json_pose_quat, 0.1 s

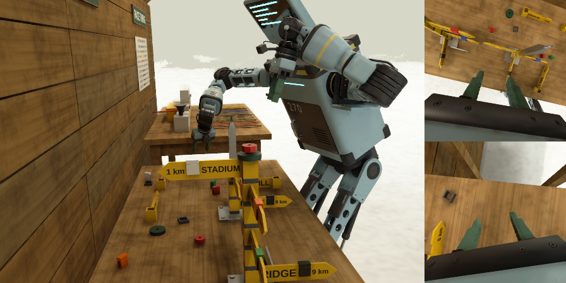R 404 -455 114, 1 -47 -88, -100 -1 0, 58. L 429 295 454, 27 -9 -96, -30 -95 1, 47. Base. Camera 1066 1350 610, -36 -90 -23, -92 38 -4
{"right": {"position": [0.404, -0.455, 0.114], "rotation": [0.168, 0.689, -0.684, 0.173], "gripper": 0.058}, "left": {"position": [0.429, 0.295, 0.454], "rotation": [0.025, 0.978, -0.151, 0.144], "gripper": 0.047}, "base": [0.000, 0.000, 0.000]}

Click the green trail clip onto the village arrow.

{"right": {"position": [0.404, -0.454, 0.114]}, "left": {"position": [0.429, 0.296, 0.454]}, "base": [0.000, -0.017, 0.010]}
